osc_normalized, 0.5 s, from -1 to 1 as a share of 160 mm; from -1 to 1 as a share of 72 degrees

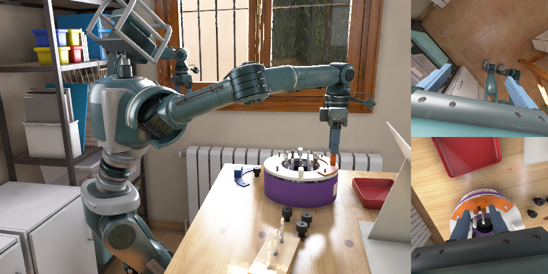R 478 -490 149, -2 -1 -100, -67 -74 2, 38. L 384 325 186, 0 0 -100, 0 -100 0, 110. Base. Camera -310 -1176 465, 46 85 -27, 88 -48 -3

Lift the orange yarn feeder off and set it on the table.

[0.003, -0.006, -0.161, 0.000, 0.000, 0.000, 1.00, 0.000, 0.000, 0.000, 0.000, 0.000, 0.000, -1.00, 0.000, 0.000, 0.000]
